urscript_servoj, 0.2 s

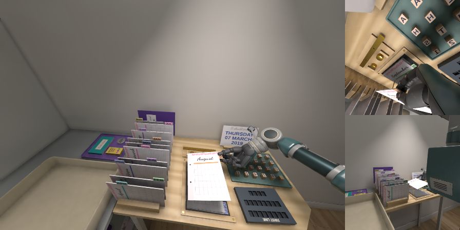R joints 64 71 -73 88 132 -75 101, 497 -231 120, 4 100 -7, -12 -6 -99, 0, tips 15 40 124, 23 52 125, 7 54 125, -10 43 56, -22 42 51. Torso joints 621. Base. Camera 142 -5 583, 84 0 -55, 0 -100 0
servoj([1.1100, 1.2436, -1.2716, 1.5304, 2.3039, -1.3133, 1.7589])
rq_move(255)
set_thumb([0.015, 0.040, 0.124])
set_index([0.023, 0.052, 0.125])
set_middle([0.007, 0.054, 0.125])
set_ring([-0.010, 0.043, 0.056])
set_little([-0.022, 0.042, 0.051])
set_torso([0.621])
set_base([0.000, 0.000, 0.0000])

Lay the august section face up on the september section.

servoj([1.0388, 1.2350, -1.2710, 1.4965, 2.3489, -1.2677, 1.6642])
set_thumb([0.018, 0.063, 0.114])
set_index([0.022, 0.046, 0.123])
set_middle([0.005, 0.042, 0.119])
set_ring([-0.011, 0.042, 0.056])
